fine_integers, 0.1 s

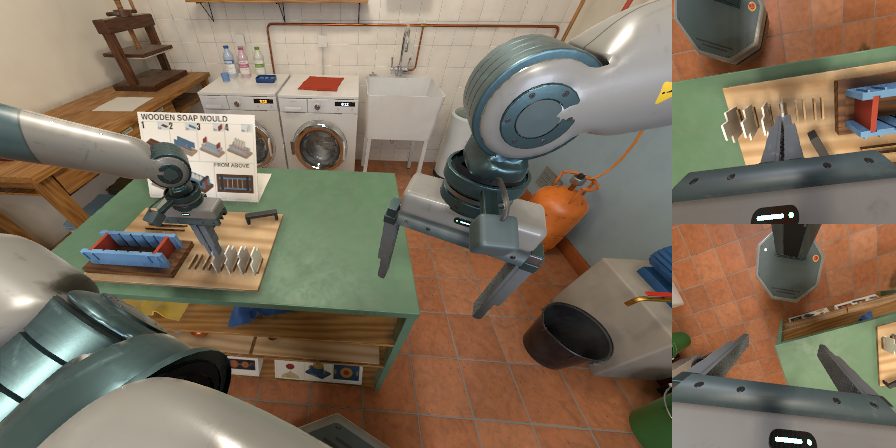R 362 12 1118, 0 0 -100, 0 100 0, 128. L 342 527 926, 0 0 -100, -41 91 0, 3. Camera 126 42 1438, 63 34 -70, 47 -88 0
36210,1232,111786,-2,-31397,29,12800,34210,52695,92590,6539,-30722,68,285

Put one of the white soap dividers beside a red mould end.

36200,1243,111786,-11,-31396,28,12800,34277,52654,93415,6536,-30712,72,0
